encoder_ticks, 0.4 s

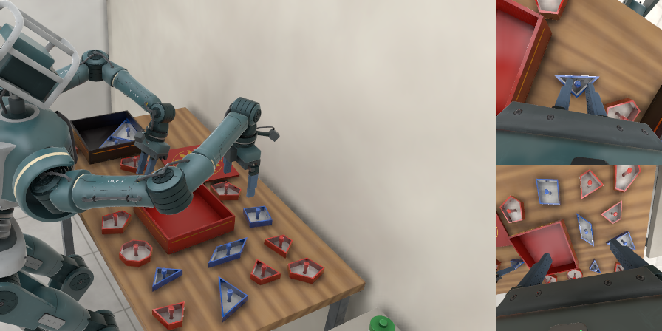R joints 118 52 -101 80 -75 104 -151, 499 -334 241, 0 1 -100, 0 -100 -1, 110. L joints 99 22 -105 95 -61 80 -99, 383 36 64, -35 -9 -93, -25 97 0, 26. Torso joints 301. Base. Camera -200 -1360 1103, 48 68 -55, 85 -52 9
3390,2635,903,2964,1199,3228,332,110,3179,2297,850,3128,1358,2959,925,26,301,0,0,2048

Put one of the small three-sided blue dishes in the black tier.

3390,2634,903,2964,1199,3228,332,110,3150,2292,837,3120,1334,2937,919,26,301,0,0,2048
